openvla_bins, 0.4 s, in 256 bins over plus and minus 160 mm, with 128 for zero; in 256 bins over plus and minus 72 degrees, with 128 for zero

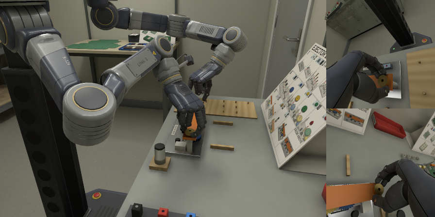R 76 59 688, 2 91 42, 67 30 -68, 24, tips 14 27 124, 24 66 125, 6 66 125, -10 42 56, -22 42 51. L 132 -38 895, 1 91 41, 97 -10 20, 24, tips 15 -27 124, 24 -67 126, 6 -66 125, -10 -43 56, -22 -42 51. Base. Camera 426, -2 -91 -42

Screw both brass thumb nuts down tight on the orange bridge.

127 128 129 127 52 94 91 128 125 128 128 131 128 128 132 128 128 127 132 128 127 130 128 127 129 127 52 93 93 128 132 129 128 125 128 128 126 128 128 129 132 128 130 131 128 128 128
